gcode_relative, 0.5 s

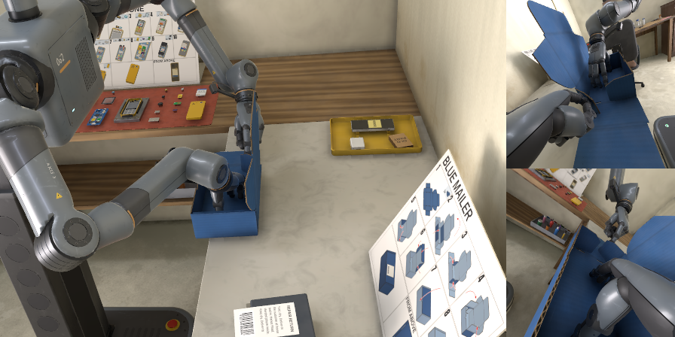R 415 6 817, 1 2 -100, 22 98 2, 96, tips 17 -13 122, 29 106 123, 6 107 124, -18 107 121. L 431 248 837, -17 -23 -96, -45 88 -13, 0, tips 35 -77 95, 29 -109 121, 6 -40 64, -13 -38 60. Base. Camera 659 -1117 1686, -13 82 -55, 99 9 -10

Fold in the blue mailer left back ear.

T1 G91 G1 X0.0 Y0.0 Z0.0 A0.0 B0.0 C0.0 S95.9
T2 G91 G1 X-31.5 Y-45.9 Z13.5 A9.2 B-3.3 C16.4 S0.0
T2 M100 (index) -0.1 -1.2 -0.4
